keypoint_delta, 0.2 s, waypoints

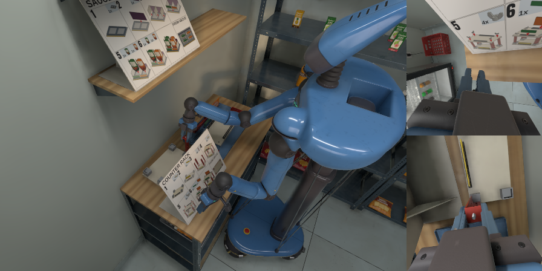R -80 982 903, -15 97 -21, -83 0 55, 28. L 13 1027 492, -41 90 -13, 70 40 60, 13. Base. Camera 1984, 2 73 69, 100 -2 0

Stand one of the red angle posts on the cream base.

R501504501476501515522501484 L500500500 B500500500
